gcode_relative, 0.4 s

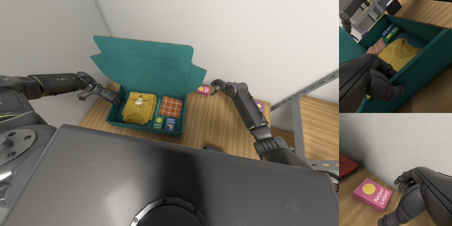R 598 -184 878, 7 34 -94, 100 -2 6, 71, tips 12 -2 104, 18 82 106, 3 81 105, -11 81 102, -23 81 89. L 388 408 865, 0 -4 -100, 4 100 -4, 5, tips 13 -32 104, 18 -49 106, 4 -49 104, -11 -49 102, -23 -48 92. Base. Camera 112 12 1490, 40 7 -91, 18 -98 0

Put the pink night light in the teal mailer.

T1 G91 G1 X12.6 Y12.5 Z-7.6 A0.1 B0.7 C-0.3 S72.0
T1 M100 (thumb) -0.1 -1.0 0.0
T1 M100 (middle) 0.0 1.1 0.0
T2 G91 G1 X0.0 Y0.3 Z-0.2 A0.0 B0.0 C0.0 S0.0
